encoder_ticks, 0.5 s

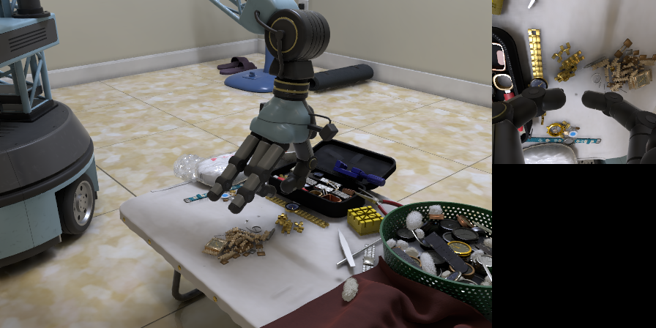R joints -92 77 -44 53 40 66 100, 331 832 309, 10 -10 -99, 72 -68 14, 19, tips 0 -22 158, 30 124 157, 0 20 160, -30 122 160. Torso joints 29. Camera 1136 874 723, -91 -11 -41, -12 99 -1
1003,2921,1546,2656,2499,2799,3190,19,0,-22,158,30,124,157,0,20,160,-30,122,160,29

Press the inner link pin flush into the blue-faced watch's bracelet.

995,2934,1560,2688,2505,2758,3183,19,0,-22,158,30,125,157,0,20,160,-30,126,156,29
